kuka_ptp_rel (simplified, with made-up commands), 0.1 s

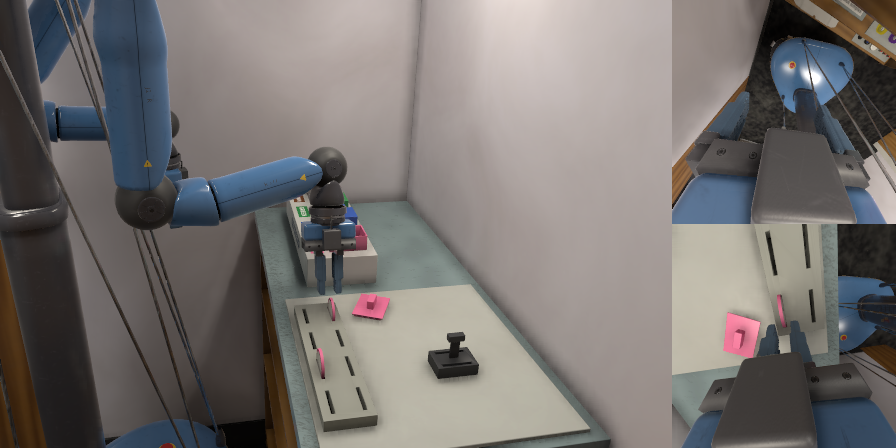R joints 1 -9 109 -15 -104 101, 361 -274 73, -7 -25 -97, -97 26 1, 20. L joints -4 -45 130 0 -85 4, 165 210 64, 0 0 -100, 0 -100 0, 94. Torso joints 830. Base. Camera -62 -1143 617, 41 82 -40, 90 -44 2

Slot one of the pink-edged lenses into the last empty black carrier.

R: PTP_REL {A1 -0.09, A2 -0.05, A3 -0.89, A4 0.04, A5 0.96, A6 -0.06}
L: PTP_REL {A1 0.14, A2 0.03, A3 -0.02, A4 0.01, A5 -0.02, A6 -0.14}
